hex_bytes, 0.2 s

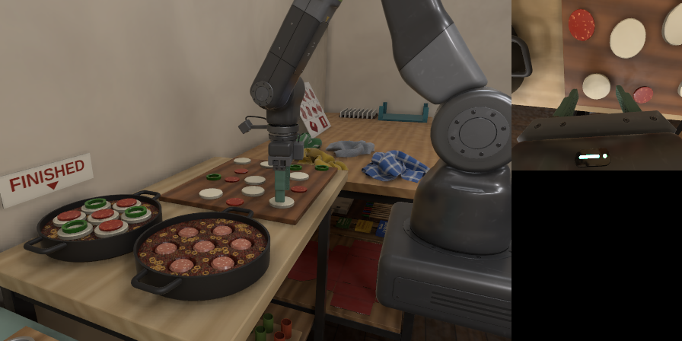R 58 273 745, 0 100 0, 22 0 98, 71. Base. Camera 320, 0 29 96, 100 1 0

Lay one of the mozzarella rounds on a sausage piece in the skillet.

80280E8938007F97FF623800800800
